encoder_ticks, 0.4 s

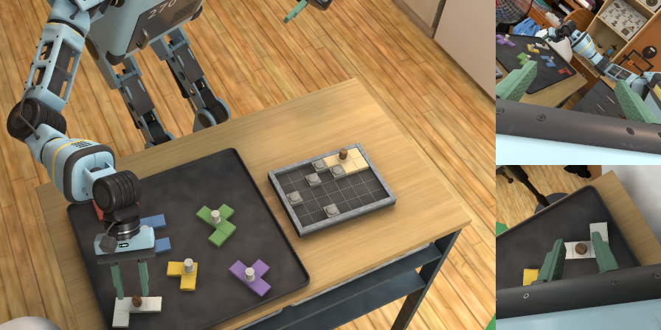R joints 80 55 -36 74 -142 73 42, 657 -585 894, 52 -36 -78, -58 -81 -1, 38. L joints 67 31 -18 135 -91 58 13, 404 46 1125, 18 -98 -7, -91 -19 36, 110. Torso joints 380. Base. Camera 1185 -785 1984, -43 43 -79, 70 72 0
2961,2670,1642,2889,429,2878,2531,38,2806,2403,1840,3588,1014,2707,2191,110,380,0,0,2048

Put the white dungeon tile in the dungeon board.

2931,2656,1634,2867,412,2832,2545,34,2806,2403,1840,3588,1014,2707,2191,110,380,0,0,2048
